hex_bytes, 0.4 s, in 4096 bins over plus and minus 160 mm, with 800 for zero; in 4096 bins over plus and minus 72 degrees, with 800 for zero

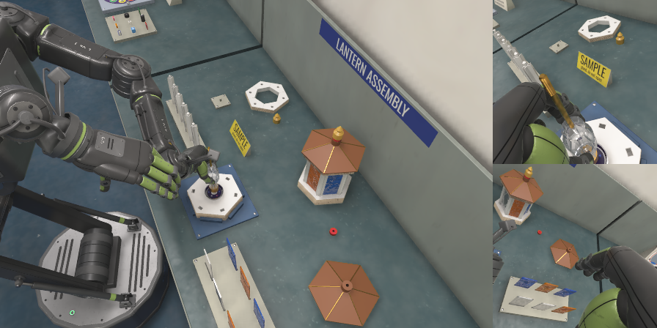R -184 530 362, 0 100 0, 100 0 10, 96, tips 15 -12 123, 21 106 124, 4 106 125, -13 107 122, -28 104 102. L -98 834 602, 36 93 3, 7 1 -100, 32, tips 15 -23 125, 24 -70 126, 6 -70 125, -10 -40 66, -22 -39 60. Base. Camera 1731, 0 80 61, 100 0 0

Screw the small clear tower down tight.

8008008008008008000008008008008008008008008008008008008008008008008077F080D6C5800B2BDA48166E17A97E68947D280088A7DB8018007CE80E7F07D9800800800
